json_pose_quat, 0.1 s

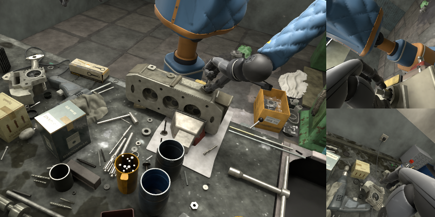R 524 79 366, 0 0 -100, 100 0 0, 96, tips 17 -13 122, 29 106 123, 6 107 125, -18 107 121. L 222 426 180, 29 -35 -89, 44 87 -21, 10, tips 17 -28 124, 25 -65 125, 6 -44 74, -13 -41 66. Camera 712 892 647, -42 -61 -68, -87 49 9
{"right": {"position": [0.524, 0.079, 0.366], "rotation": [0.000, -0.707, -0.707, 0.002], "gripper": 0.096, "thumb": [0.017, -0.013, 0.122], "index": [0.029, 0.106, 0.123], "middle": [0.006, 0.107, 0.125], "ring": [-0.018, 0.107, 0.121]}, "left": {"position": [0.222, 0.426, 0.180], "rotation": [0.182, 0.203, 0.951, -0.147], "gripper": 0.010, "thumb": [0.017, -0.028, 0.124], "index": [0.025, -0.065, 0.125], "middle": [0.006, -0.044, 0.074], "ring": [-0.013, -0.041, 0.066]}}

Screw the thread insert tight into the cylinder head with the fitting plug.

{"left": {"position": [0.219, 0.424, 0.181], "rotation": [0.208, 0.011, 0.972, -0.110], "ring": [-0.013, -0.040, 0.066]}}
